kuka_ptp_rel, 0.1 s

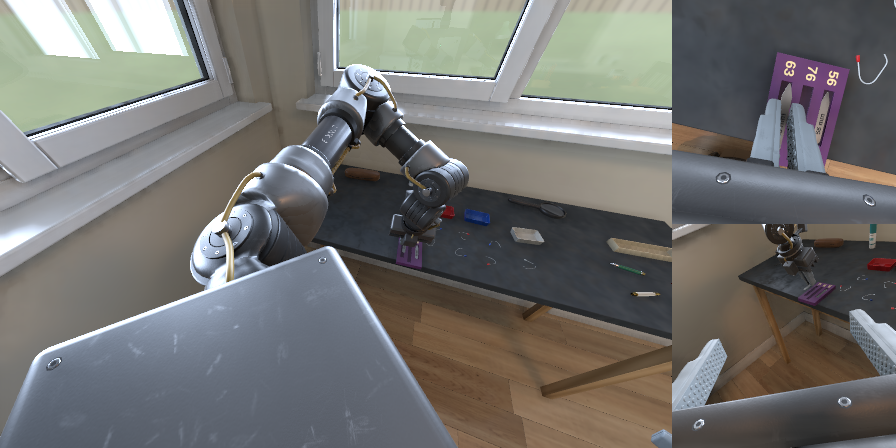R joints 51 36 -33 109 -64 26 -116, 472 -72 989, -14 97 -22, 99 13 -4, 110. L joints 108 45 -127 123 -75 -20 34, 475 390 808, 24 27 -93, 74 -67 0, 8. Torso joints 629. Camera 85 74 1328, 31 64 -70, 90 -43 0

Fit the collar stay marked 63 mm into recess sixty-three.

R: PTP_REL {A1 0.01, A2 -0.02, A3 0.00, A4 0.04, A5 0.00, A6 -0.04, A7 0.05}
L: PTP_REL {A1 -0.50, A2 0.04, A3 -0.07, A4 -0.19, A5 0.25, A6 -0.47, A7 -0.14}
L: GRIP(0.4)
